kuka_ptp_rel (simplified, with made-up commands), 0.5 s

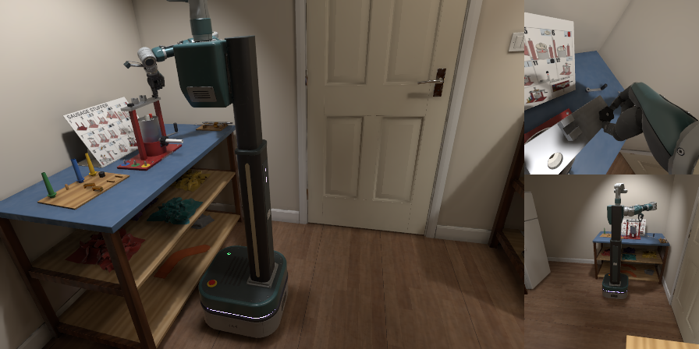R joints 108 61 -111 109 62 -97 112, 527 -332 1058, 0 -1 -100, 42 -91 1, 10, tips 15 29 124, 15 64 125, 6 45 63, -10 43 55, -22 42 51. Torso joints 741. Base. Camera -497 1118 1349, 28 -86 -43, -96 -28 -7

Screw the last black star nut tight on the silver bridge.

PTP_REL {A1 -0.63, A2 -1.19, A3 0.55, A4 -1.53, A5 1.22, A6 -1.43, A7 2.43}
GRIP(0.0)
SET_index({index_x 0.0, index_y 1.5, index_z 0.4})
SET_base({forward -0.2, left 0.0, turn_left 0.04})
